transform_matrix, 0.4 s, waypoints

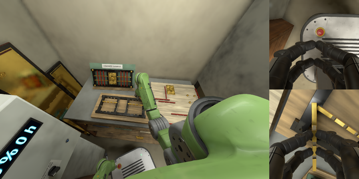R 499 -250 838, 7 -5 -100, -9 99 -6, 1, tips 18 -8 146, 18 9 146, -18 8 146, -18 -9 145. L 159 157 492, 0 0 -100, 0 -100 0, 0, tips 18 9 146, 18 -4 146, -18 -6 146, -18 7 146. Base. Head -22 50. Camera 102 -29 1499, 59 -24 -77, -38 -92 0
right matrix: -0.994 -0.086 0.066 0.499 -0.089 0.995 -0.053 -0.250 -0.061 -0.058 -0.996 0.838; gripper: 0.001; thumb: 0.018 -0.008 0.146; index: 0.018 0.009 0.146; middle: -0.018 0.008 0.146; ring: -0.018 -0.009 0.145
left matrix: 1.000 0.000 -0.001 0.159 0.000 -1.000 0.001 0.157 -0.001 -0.001 -1.000 0.492; gripper: 0.000; thumb: 0.018 0.009 0.146; index: 0.018 -0.004 0.146; middle: -0.018 -0.006 0.146; ring: -0.018 0.007 0.146
base: 0.000 0.000 0.000
head: -0.391 0.879

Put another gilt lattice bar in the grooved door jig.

right matrix: -0.857 -0.503 0.112 0.519 -0.512 0.856 -0.078 -0.119 -0.056 -0.124 -0.991 0.837; gripper: 0.000; thumb: 0.018 0.018 0.130; index: 0.018 -0.028 0.120; middle: -0.018 -0.031 0.118; ring: -0.018 0.027 0.120
left matrix: 1.000 0.000 -0.001 0.159 0.000 -1.000 0.000 0.157 -0.001 0.000 -1.000 0.492; thumb: 0.018 0.006 0.145; index: 0.018 -0.001 0.145; middle: -0.018 -0.003 0.144; ring: -0.018 0.003 0.144
